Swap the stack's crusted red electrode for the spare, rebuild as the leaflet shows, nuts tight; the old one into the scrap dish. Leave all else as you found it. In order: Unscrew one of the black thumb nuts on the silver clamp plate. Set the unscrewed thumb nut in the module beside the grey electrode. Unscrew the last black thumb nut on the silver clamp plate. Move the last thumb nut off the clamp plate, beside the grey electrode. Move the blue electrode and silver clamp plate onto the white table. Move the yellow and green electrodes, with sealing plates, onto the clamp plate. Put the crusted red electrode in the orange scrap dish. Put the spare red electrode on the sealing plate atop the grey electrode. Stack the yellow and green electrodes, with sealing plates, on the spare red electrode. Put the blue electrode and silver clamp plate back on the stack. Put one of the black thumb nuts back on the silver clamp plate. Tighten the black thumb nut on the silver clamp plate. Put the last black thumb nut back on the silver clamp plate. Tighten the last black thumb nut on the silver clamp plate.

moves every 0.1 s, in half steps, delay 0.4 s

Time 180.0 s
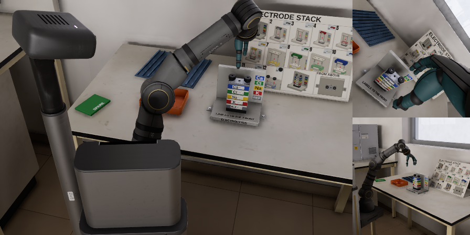C537 R553644515500600500527500596070t512498604i518580605m503581605e490645467

hold
hold
hold
hold
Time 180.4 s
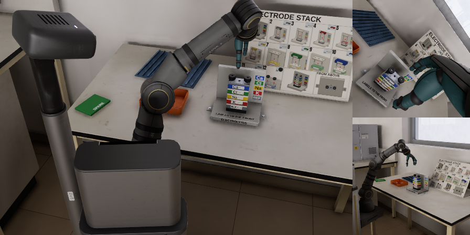C537 R553644515500600500527500596070t512498604i518580605m503581605e490645467

done
